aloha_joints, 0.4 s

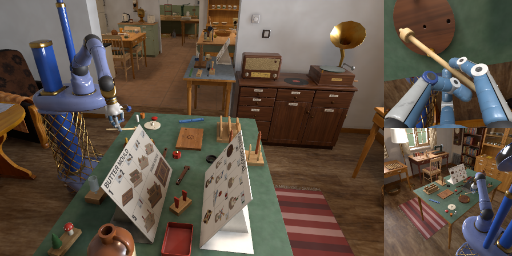R joints 37 49 -20 76 26 54 67, 463 -426 158, 14 -1 -99, -66 -74 -9, 18, tips 0 28 101, 11 4 147, -11 4 147. Torso joints 575. Base. Camera 943 -1521 801, -7 87 -49, 100 9 1
[0.647, 0.858, -0.348, 1.326, 0.452, 0.942, 1.175, 0.12, 0.000, 0.028, 0.101, 0.011, 0.004, 0.147, -0.011, 0.004, 0.147, 0.575, 0.000, 0.000, 0.000]

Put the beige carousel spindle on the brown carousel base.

[0.186, 0.925, -0.640, 1.409, 0.125, 0.773, 1.483, 0.02, 0.000, 0.028, 0.101, 0.002, 0.003, 0.144, -0.002, 0.002, 0.143, 0.575, 0.000, 0.000, 0.000]
